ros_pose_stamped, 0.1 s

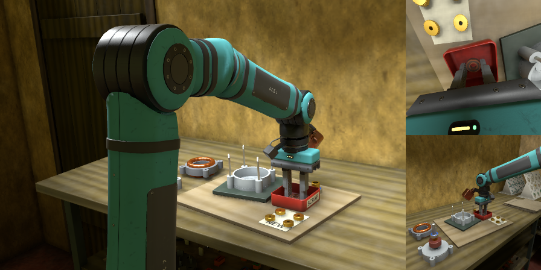R 679 -7 33, 0 0 -100, 11 99 0, 31. Camera -375 -445 509, 80 54 -26, 54 -84 -7
pose: {position: {x: 0.6790, y: -0.0066, z: 0.0331}, orientation: {x: -0.054, y: -0.999, z: 0.000, w: 0.001}}
gripper: {position: 0.0312}

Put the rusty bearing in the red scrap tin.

pose: {position: {x: 0.6781, y: -0.0065, z: 0.0290}, orientation: {x: -0.054, y: -0.999, z: 0.000, w: 0.000}}
gripper: {position: 0.0000}
